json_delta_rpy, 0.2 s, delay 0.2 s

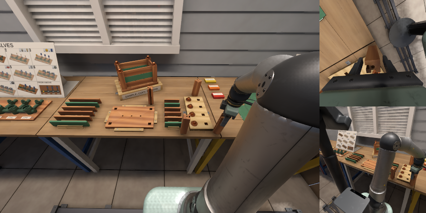R 417 -186 949, 0 0 -100, -91 42 0, 58. Base. Camera 14 151 1446, 71 1 -71, 1 -100 0

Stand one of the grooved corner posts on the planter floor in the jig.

{"arm": {"position": {"x": 0.0, "y": 0.1, "z": -0.3}, "rotation": {"roll": 0.0, "pitch": 0.0, "yaw": 0.5}, "grip": 0.17}}
